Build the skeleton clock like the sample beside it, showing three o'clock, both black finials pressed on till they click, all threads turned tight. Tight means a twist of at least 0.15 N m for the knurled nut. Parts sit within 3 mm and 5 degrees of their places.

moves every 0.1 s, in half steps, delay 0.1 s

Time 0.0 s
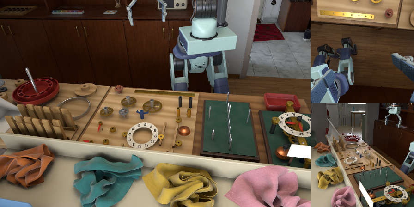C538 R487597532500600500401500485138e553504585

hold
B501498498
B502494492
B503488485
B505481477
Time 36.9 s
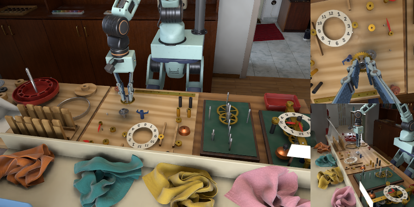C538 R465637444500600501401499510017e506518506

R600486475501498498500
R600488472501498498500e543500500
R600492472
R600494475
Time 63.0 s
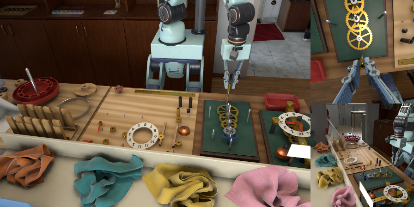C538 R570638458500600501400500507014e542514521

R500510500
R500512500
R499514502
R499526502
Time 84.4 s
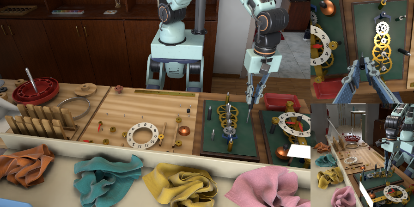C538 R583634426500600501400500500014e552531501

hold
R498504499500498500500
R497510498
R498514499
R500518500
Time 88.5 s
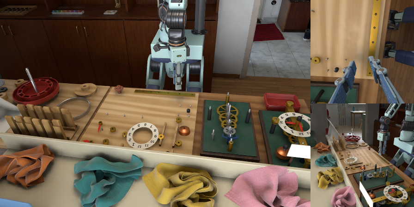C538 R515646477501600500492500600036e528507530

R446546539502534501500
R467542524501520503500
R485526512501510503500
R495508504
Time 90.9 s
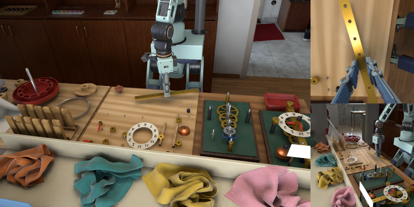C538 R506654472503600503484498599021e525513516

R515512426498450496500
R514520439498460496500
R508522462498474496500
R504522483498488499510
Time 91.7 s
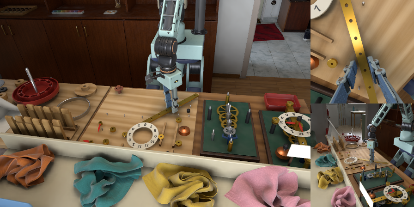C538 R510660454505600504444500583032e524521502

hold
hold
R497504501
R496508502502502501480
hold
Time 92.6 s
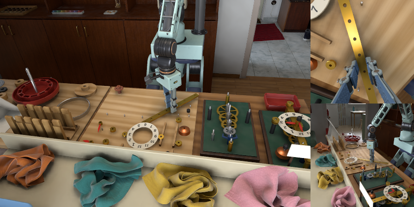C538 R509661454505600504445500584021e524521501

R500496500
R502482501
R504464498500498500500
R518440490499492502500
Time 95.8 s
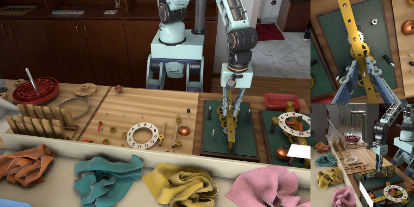C538 R563646425500600501402500519021e545531497

R500514500
R500510500
hold
R500500500
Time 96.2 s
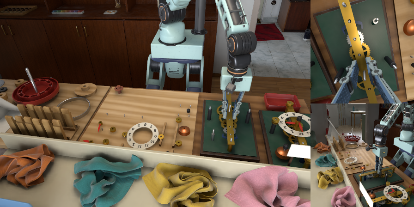C538 R563649425500600501402500519021e545532496

hold
hold
R500500500500500500511
hold
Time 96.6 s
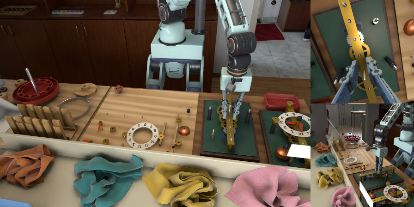C538 R563649425500600501402500519021e545532496

hold
hold
R500496500
R500476500
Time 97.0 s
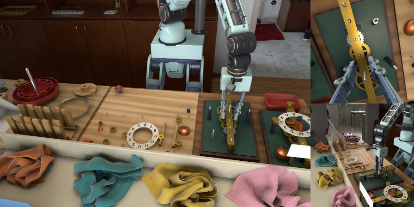C538 R563649425500600501402500519032e545532496

R496450502500498500500
R481434507500490500500
R457432510500482500506
R429458518500472500500
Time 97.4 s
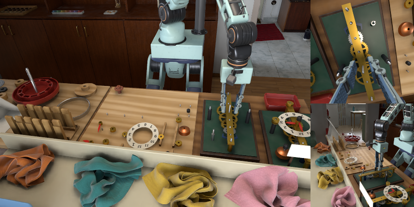C538 R562640425500600501401500516032e543528499

R408490523500462500500
R400514525502458501500
R401524526502458501500
R402534524500460500500
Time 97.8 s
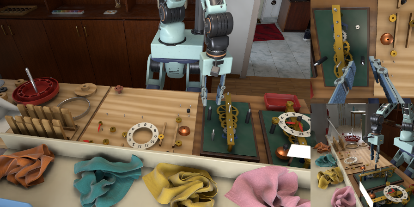C538 R543636430500600501401500490038e532521504

R406542522500460500500
R415554520500464500500
R426562518500468500500e471514479
R451560513502480501500e483520475
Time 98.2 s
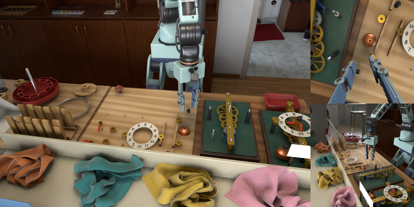C538 R523645435501600500408501461038e522520503

R480550506502492501500e492520476
R494530501
hold
hold
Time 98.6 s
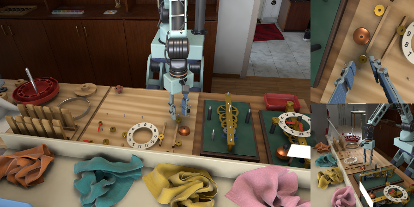C538 R516656437501600501412501452038e519524498

hold
R501500498499520502500
R501504496497538501500
R501514496498536499500
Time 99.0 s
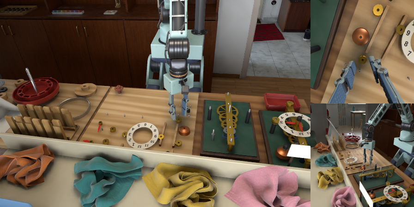C538 R516656436500600501409500458038e520524498

R498524496500524500500
R499524497500512500500
R500518500500504500475
R500510500
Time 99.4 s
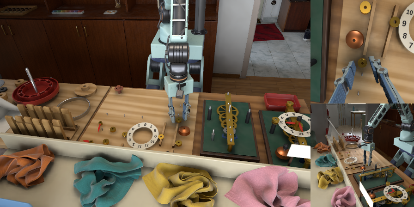C538 R516660435500600500403500476038e522526496

hold
hold
hold
hold
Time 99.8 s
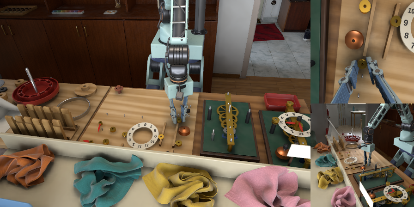C538 R516661435500600500403500477024e522527495

R500496500
R500482500
R503466502500494500500
R514450507500470500500
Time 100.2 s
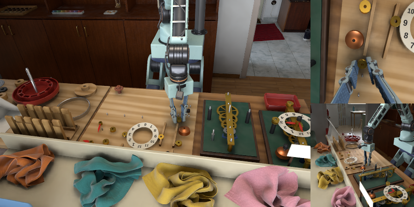C538 R516660435500600500403500477024e521526496

R529440514500444500500
R539444516500426500500
R546460518502416501500
R547472519502412501500
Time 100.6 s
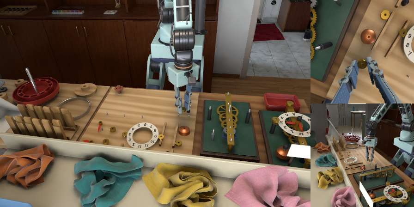C538 R522648438500600500418500442024e520519504

R549476520500412500500
R547478519501412498500
R547482519501412498500
R547486519501412498500
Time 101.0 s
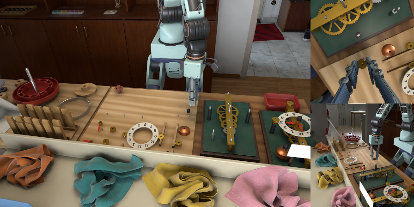C538 R533642442500600500472500404024e519516509

R549488520500412500500
R547490519500412500500
R547490519501412498500e504496505
R546492521501414498500
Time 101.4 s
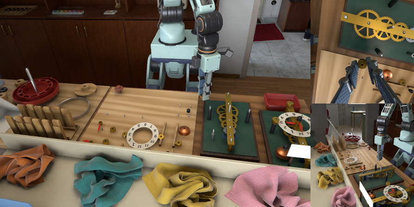C538 R543639447500600500539500408024e518515511

R549494520500412500500
R547496519500410500500
R547498519501412498500
R547500519501412498500
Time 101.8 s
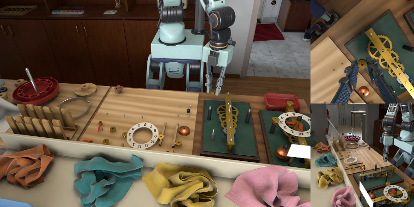C538 R553638451500600501588501452024e519514511

R547502519500412500500
R546506521500412500500
R544510520501416498500
R538518515501430498500
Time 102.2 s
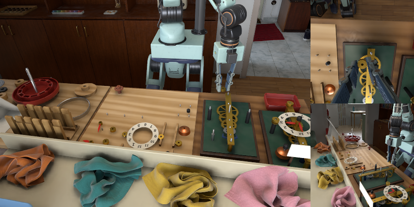C538 R564638456499600501598501518024e519516509

R527522510499452497500
R514514507499474497500
hold
R501498498500500500500
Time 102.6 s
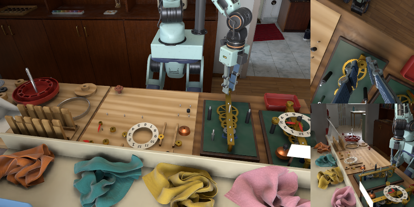C538 R570642458500600501584499554024e518518505

hold
R500500500
R499504502
R499508502499500502500
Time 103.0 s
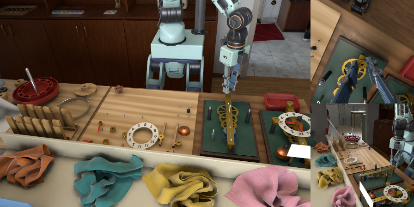C538 R570642458500600501584499554024e518518505

R500508500
R500508500
R500510500
R500512500
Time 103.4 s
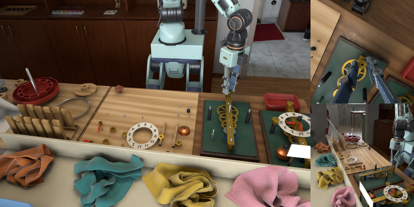C538 R570643458500600500584500554024e519519504

hold
hold
R501502498500546500500
R501502498500594500500
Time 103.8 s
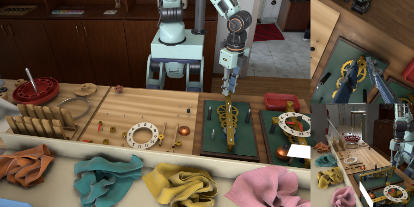C538 R570645458500600500584500554024e519519504

R501502498500610500500
R501502498500610500500
R501502498500612500500
R501502498499614502500e534492520
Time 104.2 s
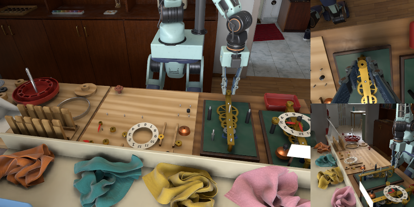C538 R570645458500600501598500482024e525518506

R501502498499614502500
R501502498499612502500
R501500498500612500500
R501500498500614500500
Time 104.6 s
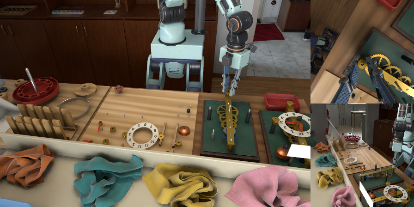C538 R570645458500600501552501415024e531516510

R501500498499610502500
R500500500499610502500
R500500500499612502500
R500500500498612499500
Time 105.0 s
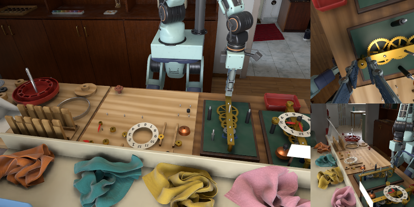C538 R570645458500600501470501405023e536516513

R500500500497610501500e529500517
R500500500499608502500
R500500500499610502500
R500500500500610500500
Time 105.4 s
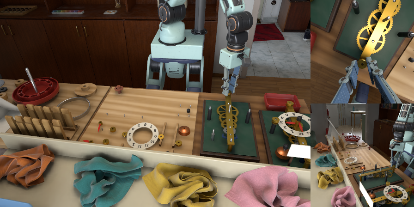C538 R570645458500600500414500450023e542516516

R500500500498612499500
R500500500500610500500
R500500500500610500500
R500500500498612499500e532506516
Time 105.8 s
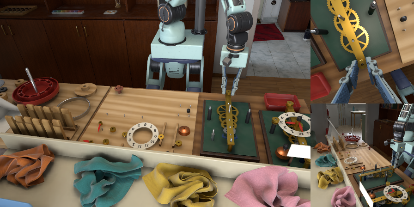C538 R570645458500600500409499540022e547517519

R500500500497612501500
R502500501499610502500
R501500498500610500500
R501500498498612499500
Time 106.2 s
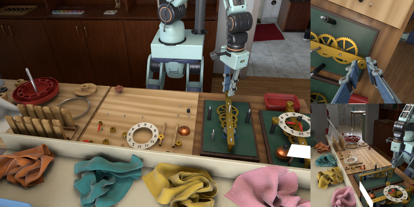C538 R570645458499600500470499595022e554518522

R501500498497612501500
R501500498499610502500
R501500498499610502500
R501500498497610501500
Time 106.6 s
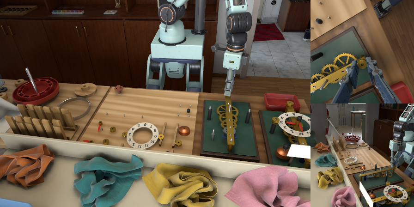C538 R570645458500600501551500586022e560520525

R501500498497610501500
R501502498499602502500e554532524
R501500498500564500500e547530519
hold
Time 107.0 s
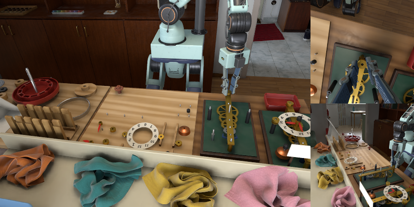C538 R570645458500600501598500521022e569525529

hold
hold
R501500498500500500510
hold
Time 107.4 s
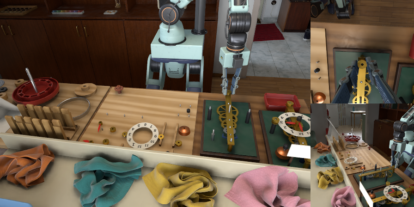C538 R570645458500600501599500511022e572526531

hold
hold
R497502501500474500500
R498502499500430500500
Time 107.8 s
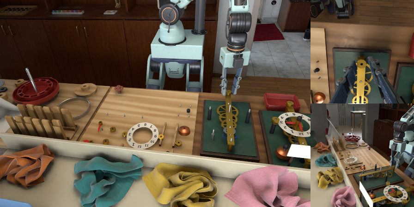C538 R570645458500600501599500511033e572526530

R500500500500400500500
R500498500500392500500
R500500500500390500500
R500500500500390500500
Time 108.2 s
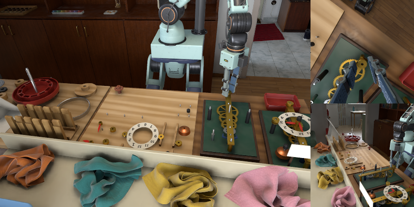C538 R570645458500600500572500570033e565523528

R500500500500390500500
R500500500500392500500
R500500500500390500500
R500500500502390501500
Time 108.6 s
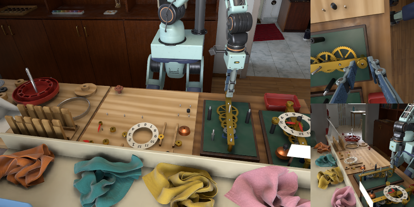C538 R570646458499600500507500600033e557519524

R500500500503390499500e476494486
R500500500501390498500
R500500500500390500500
R500500500500390500500
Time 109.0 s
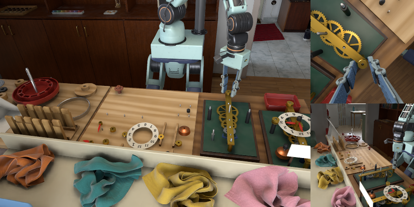C538 R570646458500600500423500564033e551517521

R500500500500392500500
R499500502502392501500
R500500500502392501500
R501500498501390498500
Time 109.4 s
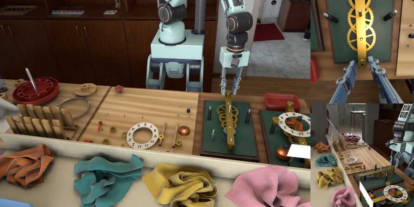C538 R570646458499600500401499486033e545516518

R500500500501390498500
R500500500500390500500
R500500500500390500500e482500491
R500500500500392500500
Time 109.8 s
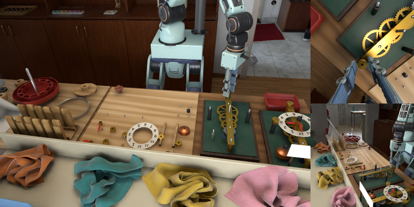C538 R570646458500600500444500417033e539516515

R500500500500390500500
R500500500500390500500
R500500500502392501500
R500500500502392501500
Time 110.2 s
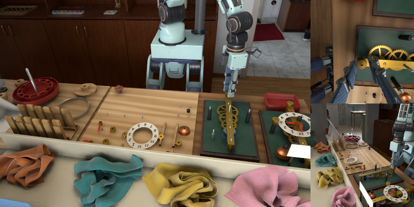C538 R570645458500600500525500403033e535516512

R500500500500392500500
R499500502501390498500
R500500500501390498500
R498500499500390500500e478504486
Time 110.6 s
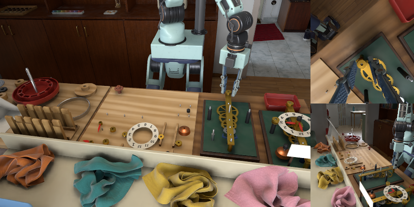C538 R570645458500600500588500452033e529517509

R500500500500390500500
R502500501500390500500
R500500500500416500481
R500500500500460500500
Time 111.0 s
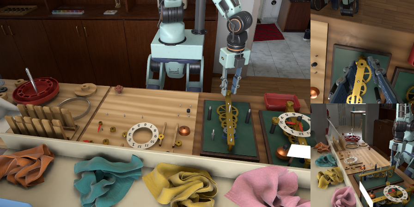C538 R570645458500600500594500534033e523518506

hold
hold
hold
hold
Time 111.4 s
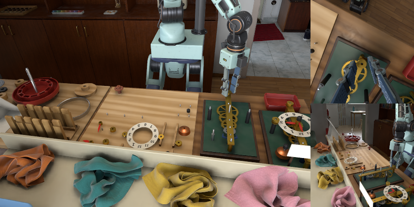C538 R570645458500600500586500550033e522519505

hold
hold
hold
hold
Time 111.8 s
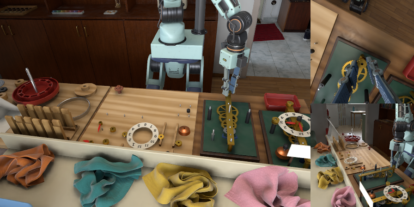C538 R570645458500600500587500550024e522519505

hold
hold
R500500500500548500500
R500500500500594500500
R500500500500608500500
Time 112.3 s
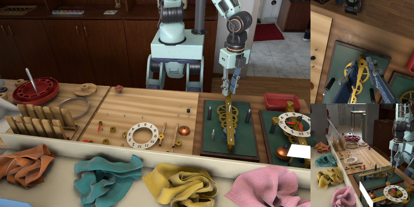C538 R570645458500600500596500528024e523518505

R500500500500610500500
R502500501500610500500e533494519
R502500501500612500500
R502500501500610500500
